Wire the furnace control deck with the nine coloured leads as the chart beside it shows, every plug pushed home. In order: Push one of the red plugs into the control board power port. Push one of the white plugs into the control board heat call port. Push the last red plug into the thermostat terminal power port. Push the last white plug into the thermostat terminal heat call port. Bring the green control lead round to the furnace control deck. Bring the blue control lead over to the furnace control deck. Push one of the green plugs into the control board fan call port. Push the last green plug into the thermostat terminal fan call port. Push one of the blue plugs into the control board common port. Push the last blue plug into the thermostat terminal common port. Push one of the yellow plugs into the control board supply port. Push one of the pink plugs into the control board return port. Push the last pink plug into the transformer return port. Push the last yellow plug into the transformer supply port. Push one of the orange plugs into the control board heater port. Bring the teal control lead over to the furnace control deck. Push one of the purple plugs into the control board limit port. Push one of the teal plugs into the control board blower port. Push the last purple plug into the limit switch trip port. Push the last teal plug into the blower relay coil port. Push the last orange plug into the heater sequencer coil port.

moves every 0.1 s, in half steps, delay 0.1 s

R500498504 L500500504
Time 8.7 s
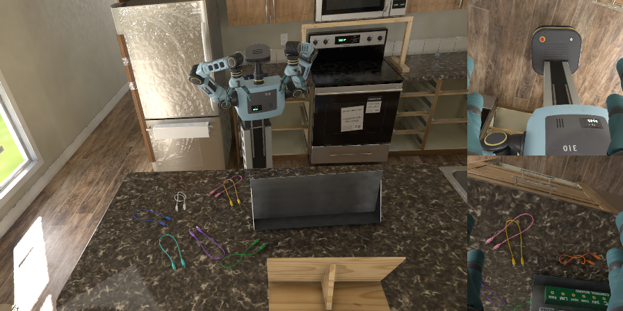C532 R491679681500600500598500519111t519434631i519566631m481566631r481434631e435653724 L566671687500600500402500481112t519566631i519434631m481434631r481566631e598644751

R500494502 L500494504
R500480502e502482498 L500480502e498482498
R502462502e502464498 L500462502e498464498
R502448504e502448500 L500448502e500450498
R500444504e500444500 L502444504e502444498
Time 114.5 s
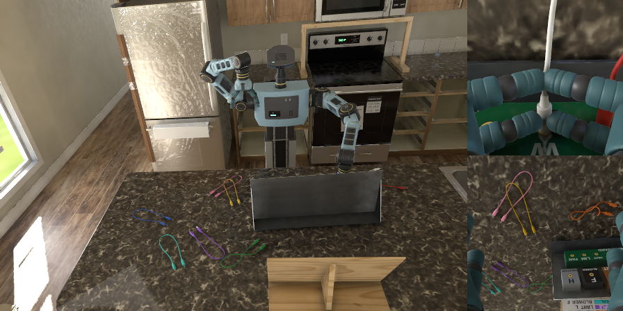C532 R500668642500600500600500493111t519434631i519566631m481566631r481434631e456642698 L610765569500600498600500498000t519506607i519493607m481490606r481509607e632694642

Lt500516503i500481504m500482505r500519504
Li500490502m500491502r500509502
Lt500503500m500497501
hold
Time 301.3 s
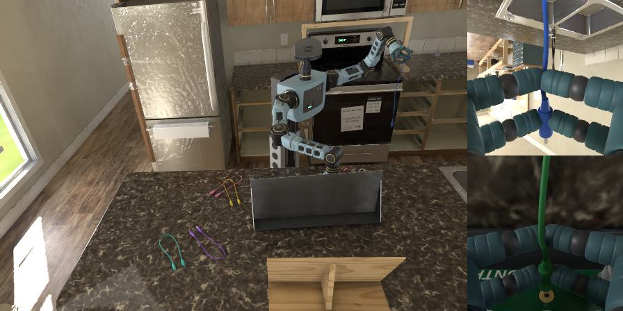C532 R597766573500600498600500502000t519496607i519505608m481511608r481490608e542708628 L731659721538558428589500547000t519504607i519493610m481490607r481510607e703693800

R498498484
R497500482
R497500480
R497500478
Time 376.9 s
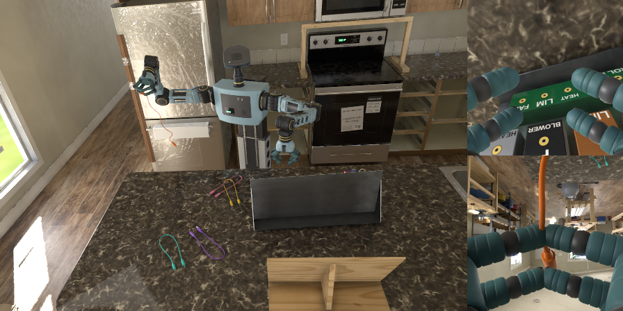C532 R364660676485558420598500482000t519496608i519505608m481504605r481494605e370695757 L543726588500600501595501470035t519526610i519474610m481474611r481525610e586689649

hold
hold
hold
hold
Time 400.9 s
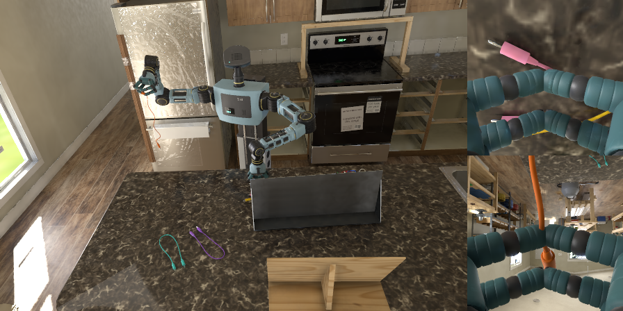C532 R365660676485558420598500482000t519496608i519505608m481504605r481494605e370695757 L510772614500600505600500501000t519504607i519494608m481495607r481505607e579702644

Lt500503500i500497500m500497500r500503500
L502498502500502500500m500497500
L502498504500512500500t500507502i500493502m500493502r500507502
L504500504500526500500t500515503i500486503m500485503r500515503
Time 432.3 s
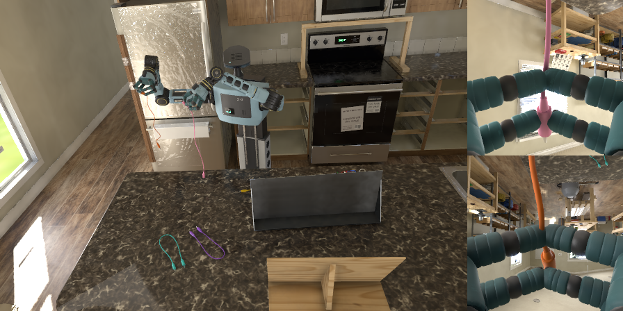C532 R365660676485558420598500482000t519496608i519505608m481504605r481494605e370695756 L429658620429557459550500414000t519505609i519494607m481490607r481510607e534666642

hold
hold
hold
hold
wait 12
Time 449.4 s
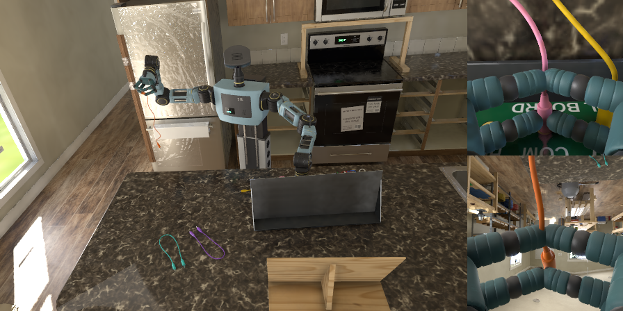C532 R365660676485558420598500482000t519496608i519505608m481504605r481494605e370695757 L560765568500600497600500497000t519505609i519494607m481491606r481509607e579706644

Le480550500
Le476552502
Lt500486487e470554501
Le466552499
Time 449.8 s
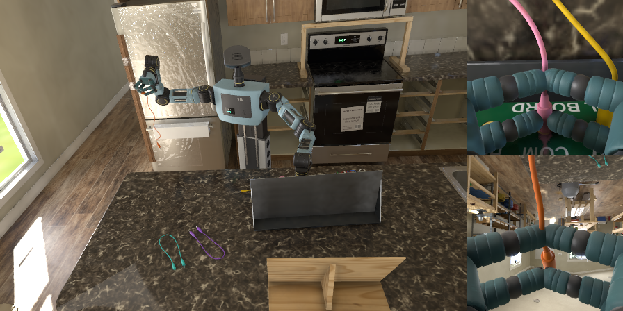C532 R365660676485558420598500482000t519496608i519505608m481504605r481494605e370695757 L560765568500600497600500497000t519505609i519494607m481491607r481509607e577714645

Li500518483e460550499
Lr500483484e454548499
Le448544497
Le448538497
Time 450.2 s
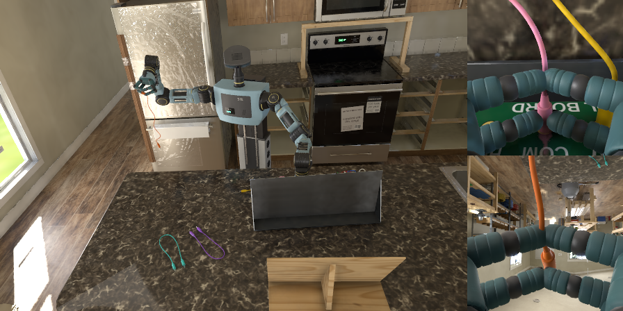C532 R365660676485558420598500482000t519496608i519505608m481504605r481494605e370695756 L560765568499600497600501497000t519505609i519494607m481491607r481509607e571722645

hold
hold
hold
hold
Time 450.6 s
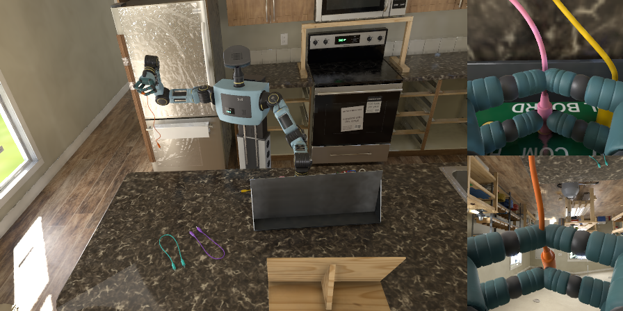C532 R365660676485558420598500482000t519496608i519505608m481504605r481494605e370695757 L560765568499600497600500498000t519505609i519494607m481491607r481509607e566726645

hold
hold
L500498502500500500500
hold
hold
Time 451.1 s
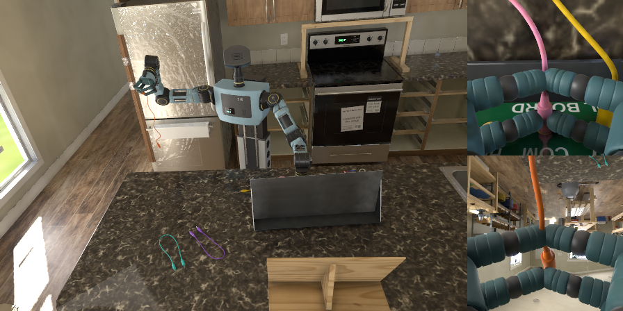C532 R365660676485558420598500482000t519496608i519505608m481504605r481494605e370695757 L560765568500600497600500498000t519505609i519494607m481491607r481509607e565726645

hold
hold
hold
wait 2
Lt500487488i500517484m500516485r500484485
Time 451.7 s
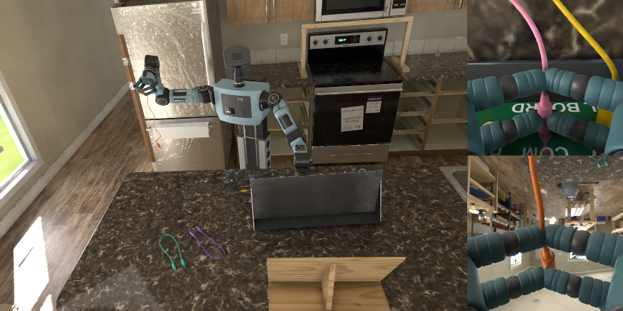C532 R365660676485558420598500482000t519496608i519505608m481504605r481494605e370695757 L560765568500600497600500498000t519505609i519494607m481491607r481509607e565726645

L500500502t500495493i500509491m500509492r500491492
L500502502t500510499i500492500m500494500r500506500
Lt500519501i500481503m500484503r500516503
Lt500519503i500478504m500482504r500518504
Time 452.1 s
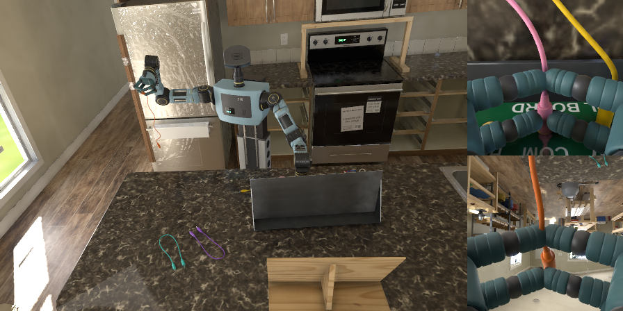C532 R365660676485558420598500482000t519496608i519505608m481504605r481494605e370695757 L560765569500600497600500498000t519507607i519494606m481491606r481510606e565726645

Li500484504m500485504r500515504
Lm500493502r500507502
Lm500498500r500502500
hold
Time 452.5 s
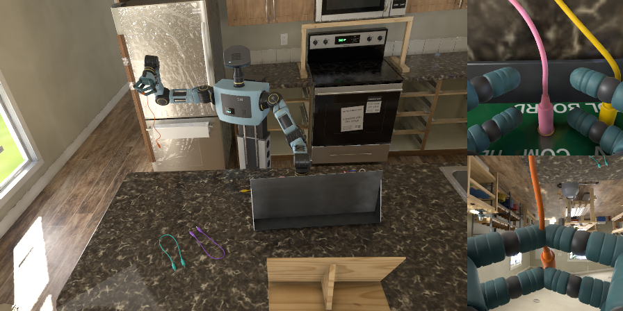C532 R365660676485558420598500482000t519496608i519505608m481504605r481494605e370695757 L560766568500600497600500497035t519525610i519474610m481474610r481526610e565726645

hold
hold
hold
hold
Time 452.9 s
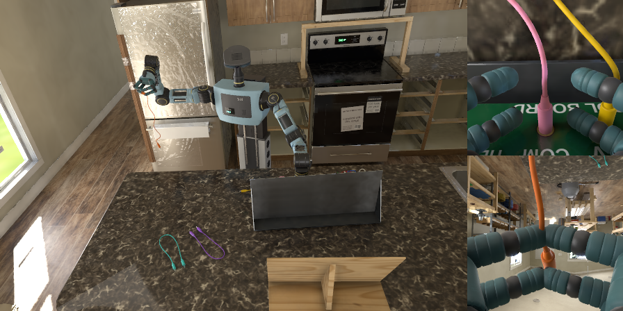C532 R365660676485558420598500482000t519496608i519505608m481504605r481494605e370695757 L560766568500600497600500497036t519526610i519474611m481474610r481526610e565726645

hold
L500496504
L500488508500500498500
L500476518
L499460536500498500500
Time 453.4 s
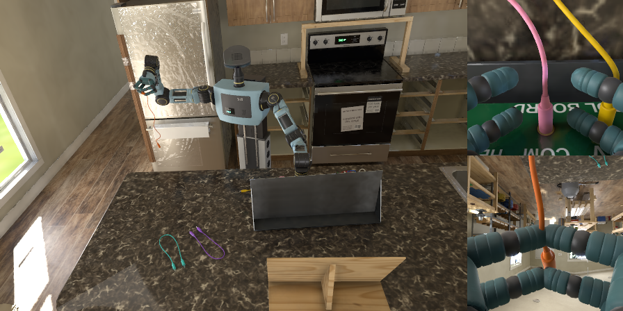C532 R365660676485558420598500482000t519496608i519505608m481504605r481494605e370695757 L560765569500600497600500497036t519526610i519474611m481474610r481526610e565727645

L497448556500492500500
L488446580500476500500e561516537
L478458604502456500500e587504550
L463480621506432502500e595498558
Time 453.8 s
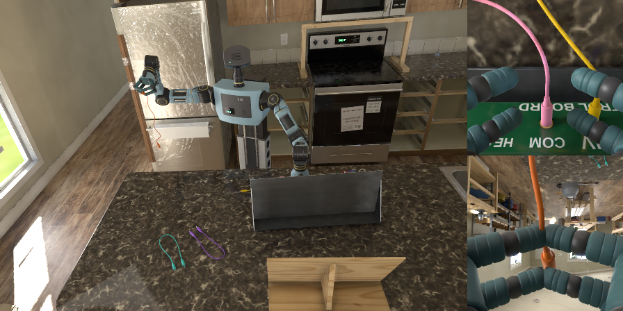C532 R365660676485558420598500482000t519496608i519505608m481504605r481494605e370695757 L559758576501600496600499502036t519526610i519474611m481474610r481526610e570730649

L453502633508414502500e583502562
L447516635508400504500e573500562
L443524633508392506500e569490559
L443526631508390506500e569474555
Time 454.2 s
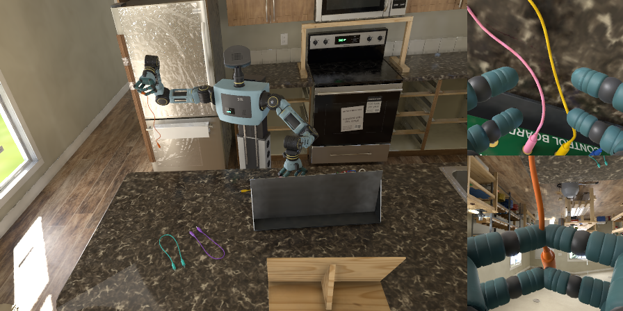C532 R365660676485558420598500482000t519496608i519505608m481504605r481494605e370695757 L553756595502600497590499543036t519526610i519474611m481474610r481526610e585730659

L443528629506388506500e567458549
L447532625506390506500e565442543
L452538617506396508500e557438537
L460546601506412508500e541462535
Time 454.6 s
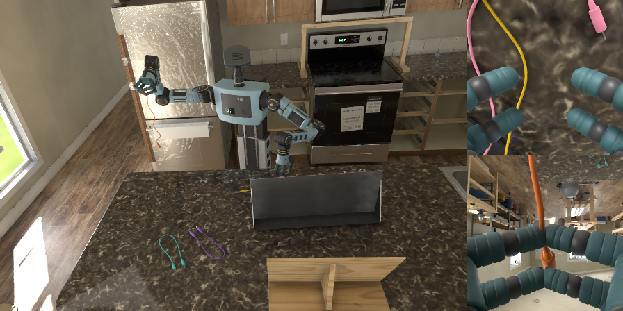C532 R365660676485558420598500482000t519496608i519505608m481504605r481494605e370695757 L544761614501600499549501587036t519526610i519474611m481474610r481526610e596725667

L470554579504432506500
L481554552504456504500
L491548530502476504500
L496532514
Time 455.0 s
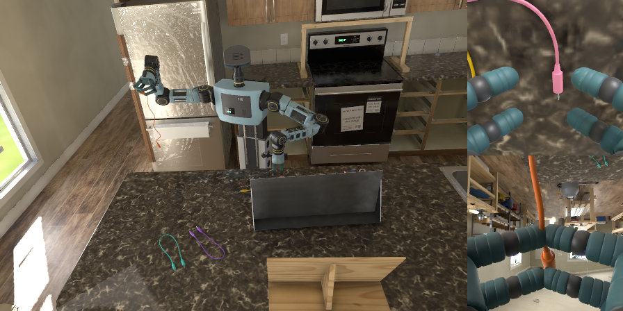C532 R365660676485558420598500482000t519496608i519505608m481504605r481494605e370695756 L538769628498600500510500600036t519526610i519474611m481474610r481526610e601721673

hold
hold
hold
hold
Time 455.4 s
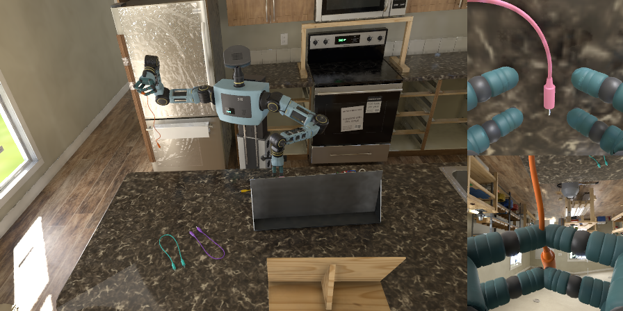C532 R365660676485558420598500482000t519496608i519505608m481504605r481494605e370695756 L537773629497600500505500600036t519526610i519474611m481474610r481526610e601723674

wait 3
L504500502
hold
hold
L502498502500498500500
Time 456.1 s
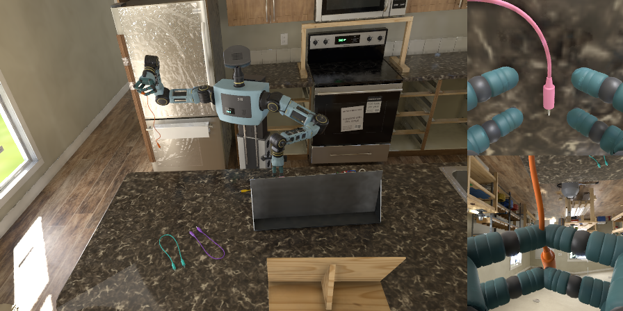C532 R365660676485558420598500482000t519496608i519505608m481504605r481494605e370695757 L538773629497600500505500600036t519526610i519474611m481474610r481526610e601723674

hold
hold
hold
L502520504t500497498i500503498m500504499r500496499
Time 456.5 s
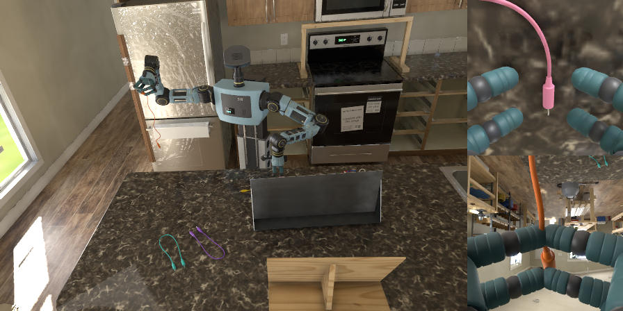C532 R365660676485558420598500482000t519496608i519505608m481504605r481494605e370695757 L538773629497600501504500600036t519526610i519474611m481474610r481526610e601723674

L504538506
L504552508t500497499i500504499
L504552508t500495500i500505500m500505500r500495500
L504544506i500505500m500505500r500495500
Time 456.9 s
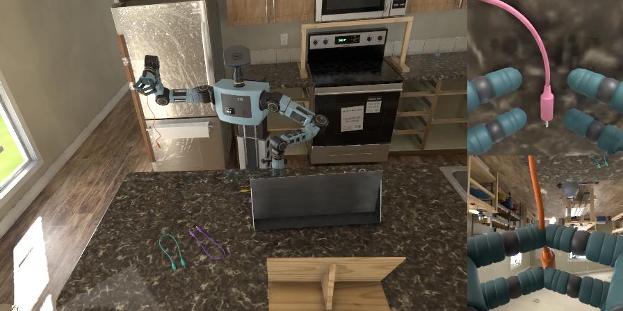C532 R365660676485558420598500482000t519496608i519505608m481504605r481494605e370695757 L538779630497600501504499600030t519523609i519477609m481478609r481522609e601724675

L502534506t500495500i500505500m500505500r500495500
L502520504t500495500i500505500m500505500r500495500
Lt500495500i500505500m500504501r500496501
Lt500495500i500505500m500504501r500496501
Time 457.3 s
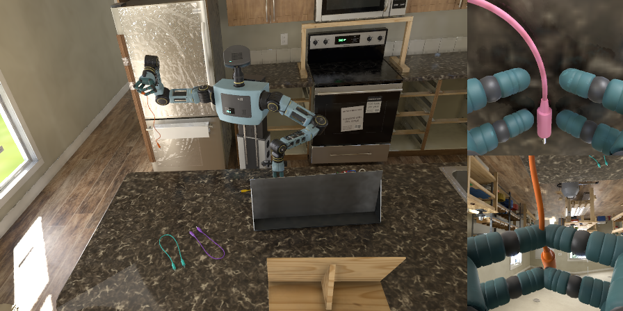C532 R365660677485558420598500482000t519496608i519505608m481504605r481494605e370695757 L538783631497600500504500600017t519516609i519483609m481484608r481516608e601725676

L502512500t500496501i500504501m500504502r500496502
Lt500496501i500504501m500503502r500497502
Lt500496501i500504501m500498502r500502502
Lt500496501i500504501
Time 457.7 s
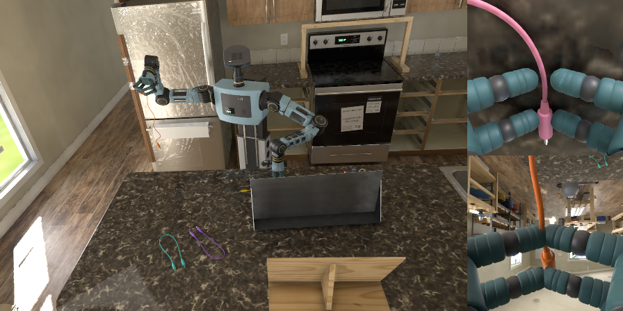C532 R365660677485558420598500482000t519496608i519505608m481504605r481494605e370695756 L538783631497600500504500600006t519511608i519488608m481488608r481512608e601725676

Lt500496501i500504501
Lt500496501i500504501
Lt500496501i500504501
Lt500499501i500500501
